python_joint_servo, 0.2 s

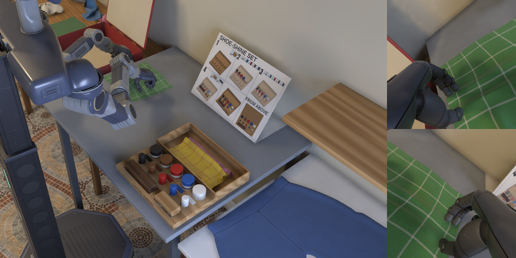R joints -35 44 -34 52 -13 -69 67, 516 189 32, 7 5 -100, 100 3 7, 30, tips 15 22 124, 24 67 125, 6 67 125, -10 40 66, -21 39 60. L joints 64 22 -43 85 31 -63 -19, 518 379 33, 7 -6 -100, -100 -4 -7, 27, tips 15 -26 125, 24 -68 126, 6 -68 126, -10 -40 66, -21 -39 59. Torso joints 664. Base. Camera -294 -1252 1290, 45 59 -67, 82 -58 4
right.servo_j([-0.607, 0.766, -0.586, 0.914, -0.227, -1.202, 1.163])
right.gripper.move(0.030)
right.move_thumb(0.015, 0.022, 0.124)
right.move_index(0.024, 0.067, 0.125)
right.move_middle(0.006, 0.067, 0.125)
right.move_ring(-0.010, 0.040, 0.066)
right.move_little(-0.021, 0.039, 0.060)
left.servo_j([1.116, 0.392, -0.754, 1.491, 0.546, -1.106, -0.327])
left.gripper.move(0.027)
left.move_thumb(0.015, -0.026, 0.125)
left.move_index(0.024, -0.068, 0.126)
left.move_middle(0.006, -0.068, 0.126)
left.move_ring(-0.010, -0.040, 0.066)
left.move_little(-0.021, -0.039, 0.059)
torso.move(0.664)
base.move(0.000, 0.000, 0.000)

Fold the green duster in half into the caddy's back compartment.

right.servo_j([-0.612, 0.785, -0.575, 0.881, -0.210, -1.196, 1.159])
right.gripper.move(0.022)
right.move_thumb(0.015, 0.027, 0.124)
right.move_index(0.024, 0.064, 0.125)
right.move_middle(0.006, 0.066, 0.125)
right.move_ring(-0.010, 0.040, 0.065)
right.move_little(-0.021, 0.039, 0.059)
left.servo_j([1.089, 0.427, -0.753, 1.457, 0.560, -1.113, -0.310])
left.gripper.move(0.019)
left.move_thumb(0.015, -0.030, 0.124)
left.move_index(0.023, -0.065, 0.125)
left.move_middle(0.006, -0.066, 0.125)
